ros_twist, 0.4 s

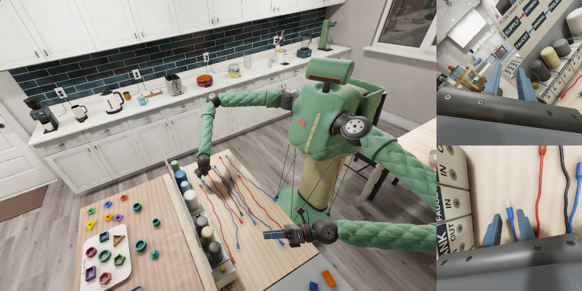R 797 -290 65, 6 -33 -94, -98 -18 0, 28. L 787 405 372, 86 -49 -10, -37 -48 -80, 28. Base. Camera 1054 684 1120, -31 -72 -62, -88 47 -10

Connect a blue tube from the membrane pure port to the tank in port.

right_twist: {linear: {x: 0.000, y: 0.000, z: 0.000}, angular: {x: 0.00, y: 0.00, z: 0.00}}
right_gripper: {position: 0.028}
left_twist: {linear: {x: -0.003, y: -0.219, z: -0.033}, angular: {x: 0.77, y: -0.92, z: -0.72}}
left_gripper: {position: 0.028}
cmd_vel: {linear: {x: 0.000, y: 0.000}, angular: {z: 0.000}}
